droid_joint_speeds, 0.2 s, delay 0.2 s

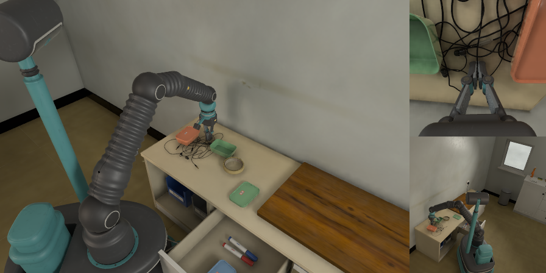R joints -55 41 85 0 54 -2, 424 524 414, 0 0 -100, -84 55 0, 1. Torso joints 89. Camera 399 -596 1282, 0 79 -61, 100 -4 -4

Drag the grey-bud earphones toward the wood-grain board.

[0.01, -0.10, -0.15, 0.00, 0.24, 0.44, 1.00, 0.000]
